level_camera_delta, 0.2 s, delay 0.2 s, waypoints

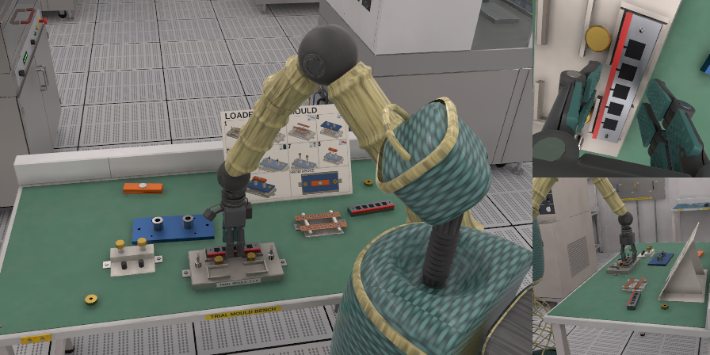R -61 1061 1241, -1 100 0, -19 0 98, 52. Base. Camera 1122, 2 56 83, 100 -3 0

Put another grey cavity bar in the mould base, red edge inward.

R530460520500522500500 B500500501
